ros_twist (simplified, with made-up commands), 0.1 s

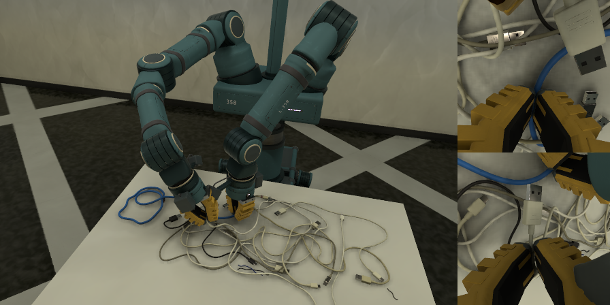R 692 -59 72, -8 47 -88, -15 87 48, 1. L 609 1 29, 0 0 -100, -72 -70 0, 0. Camera 1243 102 611, -83 -18 -53, -23 97 3

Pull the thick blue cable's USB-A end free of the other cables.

right_twist: {linear: {x: 0.000, y: 0.000, z: 0.000}, angular: {x: 0.00, y: 0.00, z: 0.00}}
right_gripper: {position: 0.000}
left_twist: {linear: {x: -0.029, y: -0.050, z: 0.112}, angular: {x: 0.00, y: -0.02, z: 0.18}}
left_gripper: {position: 0.000}
